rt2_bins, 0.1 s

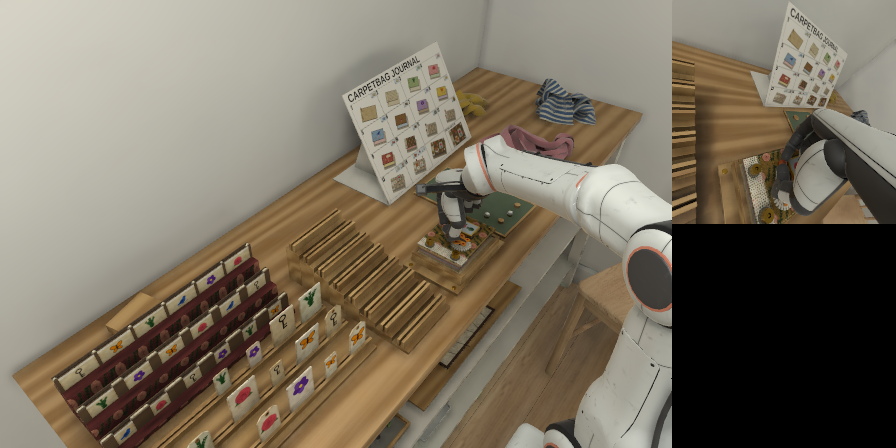R 500 -319 877, 0 0 -100, 69 -72 0, 0, tips 25 51 154, 26 81 156, 9 64 89, -14 61 80, -31 59 72. Base. Camera 92 474 1634, 52 -56 -65, -75 -66 -3

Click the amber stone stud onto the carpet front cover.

0 129 129 127 128 128 128 255 128 128 128 128 128 128 128 128 128 128 128 128 128 128 128 128 128 128
